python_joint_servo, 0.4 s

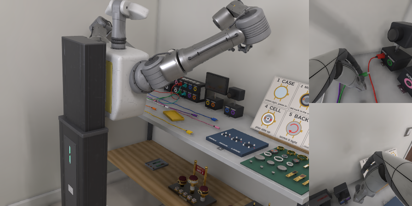R joints 120 73 -90 105 -102 72 -62, 644 -176 396, 41 41 -81, 71 -70 0, 22, tips 15 24 122, 17 77 124, 7 47 80, -11 44 71. L joints 91 82 -123 91 -134 52 -21, 634 608 30, 56 1 -83, 2 -100 0, 0, tips 18 -41 122, 20 -61 123, 7 -49 67, -11 -47 60. Torso joints 635. Base. Camera -720 -1198 655, 60 73 -32, 78 -62 6
right.servo_j([2.090, 1.274, -1.574, 1.840, -1.772, 1.263, -1.087])
right.gripper.move(0.022)
right.move_thumb(0.015, 0.024, 0.122)
right.move_index(0.017, 0.077, 0.124)
right.move_middle(0.007, 0.047, 0.080)
right.move_ring(-0.011, 0.044, 0.071)
left.servo_j([1.592, 1.428, -2.139, 1.588, -2.331, 0.915, -0.366])
left.gripper.move(0.000)
left.move_thumb(0.018, -0.041, 0.122)
left.move_index(0.020, -0.061, 0.123)
left.move_middle(0.007, -0.049, 0.067)
left.move_ring(-0.011, -0.047, 0.060)
torso.move(0.635)
base.move(0.000, 0.000, 0.000)

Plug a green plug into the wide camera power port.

right.servo_j([2.089, 1.273, -1.575, 1.839, -1.773, 1.263, -1.087])
right.move_thumb(0.015, 0.023, 0.122)
right.move_middle(0.006, 0.047, 0.079)
left.servo_j([1.537, 1.441, -2.127, 1.672, -2.447, 0.945, -0.230])
left.move_thumb(0.024, -0.065, 0.109)
left.move_index(0.023, -0.040, 0.110)
left.move_middle(0.007, -0.049, 0.066)
left.move_ring(-0.011, -0.047, 0.059)
